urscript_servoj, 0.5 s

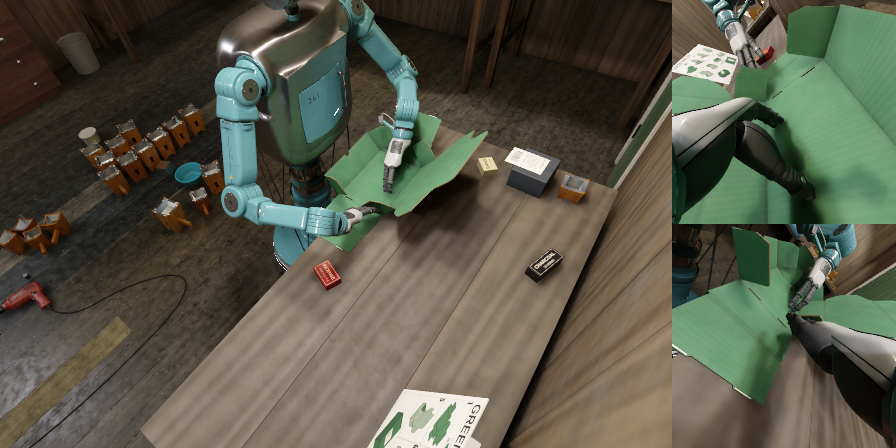R joints 18 31 -5 99 72 -91 -74, 422 -250 829, 10 6 -99, 3 100 6, 29, tips 55 104 74, 26 143 98, 5 153 102. L joints 34 28 -54 112 48 -66 -15, 377 31 815, 1 0 -100, -29 96 -1, 96, tips 15 13 123, 21 -106 124, 4 -111 124. Torso joints 311. Base. Camera 876 -799 1804, -43 45 -79, 79 60 -9
servoj([0.3184, 0.5486, -0.0878, 1.7352, 1.2499, -1.5903, -1.2945]) # right
rq_move(178) # right
set_thumb([0.055, 0.104, 0.074]) # right
set_index([0.026, 0.143, 0.098]) # right
set_middle([0.005, 0.153, 0.102]) # right
servoj([0.5852, 0.4962, -0.9395, 1.9567, 0.8330, -1.1606, -0.2686]) # left
rq_move(0) # left
set_thumb([0.015, 0.013, 0.123]) # left
set_index([0.021, -0.106, 0.124]) # left
set_middle([0.004, -0.111, 0.124]) # left
set_torso([0.311])
set_base([0.000, 0.000, 0.0000])

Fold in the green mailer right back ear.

servoj([0.3043, 0.4400, -0.1483, 1.7372, 1.2407, -1.5422, -1.1825]) # right
rq_move(176) # right
set_thumb([0.055, 0.103, 0.075]) # right
set_index([0.027, 0.143, 0.097]) # right
set_middle([0.005, 0.154, 0.102]) # right
servoj([0.5958, 0.4818, -0.9530, 1.9359, 0.8241, -1.1888, -0.2602]) # left
set_thumb([0.015, 0.012, 0.123]) # left
set_middle([0.004, -0.107, 0.126]) # left
set_base([0.000, 0.000, 0.0001])
